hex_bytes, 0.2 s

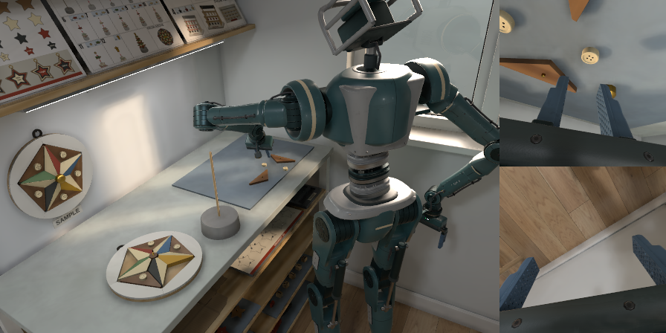R 642 1065 1234, -2 100 0, -61 -1 80, 110. L 4 774 1513, 17 85 50, -95 1 30, 34. Base. Camera 1700, -4 48 88, 100 8 0

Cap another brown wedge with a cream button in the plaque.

80080080080080080000087980C8C07F97E680AB1B800800800
